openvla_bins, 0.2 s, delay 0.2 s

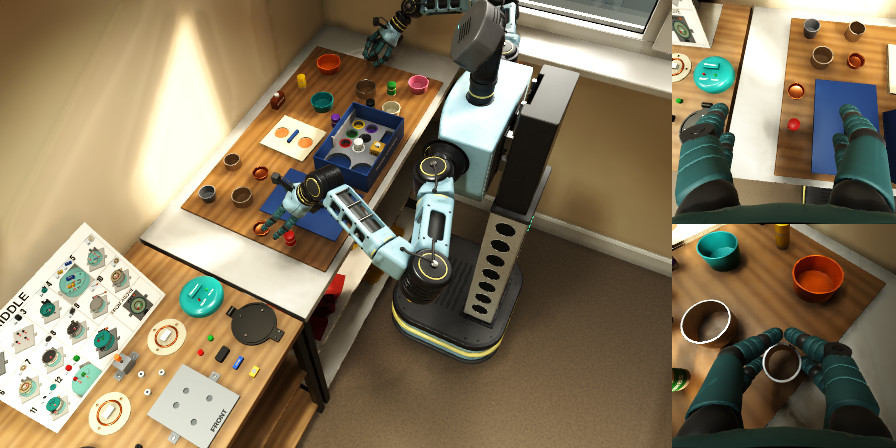R 122 -601 1932, -63 59 51, -27 -78 56, 0, tips 19 -8 131, 19 8 131, -19 26 132, -19 -30 132. L -137 -32 1384, -50 27 82, 39 -77 50, 112, tips 19 66 131, 19 -66 131, -19 -66 131, -19 66 131. Base. Camera 1316, -7 -57 -82

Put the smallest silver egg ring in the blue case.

123 138 94 127 116 110 0 128 128 128 128 128 128 128 128 128 128 128 128 128 128 128 128 128 128 255 128 128 128 128 128 128 128 128 128 128 128 128 128 128 128
